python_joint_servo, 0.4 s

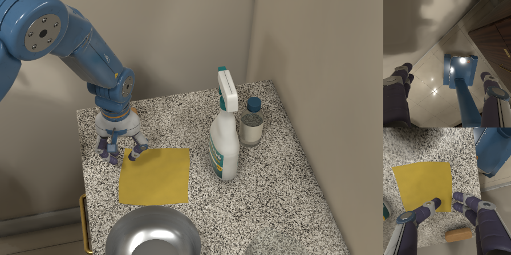R joints 133 13 107 -20 -26 -113, 512 -284 83, 1 0 -100, -53 85 0, 22, tips 0 -20 145, 12 19 147, -12 19 147. L joints 158 0 127 0 -30 90, 434 225 189, 0 0 -100, 0 -100 0, 126, tips 0 75 145, 12 -74 147, -12 -74 147. Torso joints 790. Camera -24 -802 1045, 55 34 -76, 54 -84 0
right.servo_j([2.329, 0.230, 1.866, -0.356, -0.450, -1.977])
right.gripper.move(0.022)
right.move_thumb(0.000, -0.020, 0.145)
right.move_index(0.012, 0.019, 0.147)
right.move_middle(-0.012, 0.019, 0.147)
left.servo_j([2.750, 0.000, 2.210, 0.000, -0.523, 1.571])
left.gripper.move(0.126)
left.move_thumb(0.000, 0.075, 0.145)
left.move_index(0.012, -0.074, 0.147)
left.move_middle(-0.012, -0.074, 0.147)
torso.move(0.790)

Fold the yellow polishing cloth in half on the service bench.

right.servo_j([2.228, 0.213, 1.827, -0.336, -0.385, -1.989])
left.servo_j([2.748, -0.001, 2.208, 0.002, -0.524, 1.570])
